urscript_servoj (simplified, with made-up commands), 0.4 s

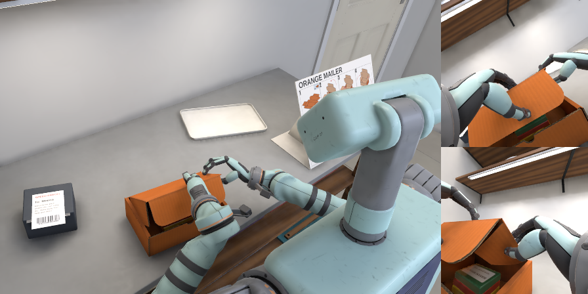R joints 15 31 -25 112 67 -11 13, 491 -66 925, 35 86 -38, 76 -3 65, 13, tips 11 26 104, 18 51 105, 3 53 105. L joints 31 21 -44 136 16 -99 90, 435 12 954, 46 -33 -82, -87 3 -50, 54, tips 13 -7 105, 17 -72 105, 4 -74 105. Torso joints 229. Base. Camera -92 443 1669, 57 -53 -63, -61 -78 10
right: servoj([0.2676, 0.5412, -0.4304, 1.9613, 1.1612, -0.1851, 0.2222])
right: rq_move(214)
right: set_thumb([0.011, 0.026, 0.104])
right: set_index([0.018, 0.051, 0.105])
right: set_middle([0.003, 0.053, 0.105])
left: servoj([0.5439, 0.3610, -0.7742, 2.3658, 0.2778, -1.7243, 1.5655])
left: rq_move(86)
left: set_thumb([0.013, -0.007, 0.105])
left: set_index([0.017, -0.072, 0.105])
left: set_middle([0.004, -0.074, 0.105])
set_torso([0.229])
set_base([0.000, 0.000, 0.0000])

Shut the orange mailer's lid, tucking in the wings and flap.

right: servoj([0.2668, 0.5384, -0.4293, 1.9611, 1.1595, -0.1869, 0.2229])
right: rq_move(223)
right: set_thumb([0.013, 0.028, 0.104])
right: set_index([0.017, 0.050, 0.105])
right: set_middle([0.003, 0.050, 0.104])
left: servoj([0.5437, 0.3618, -0.7748, 2.3656, 0.2768, -1.7230, 1.5659])
left: rq_move(131)
left: set_thumb([0.013, -0.014, 0.104])
left: set_index([0.017, -0.064, 0.105])
left: set_middle([0.004, -0.068, 0.105])
set_base([0.000, 0.000, 0.0003])
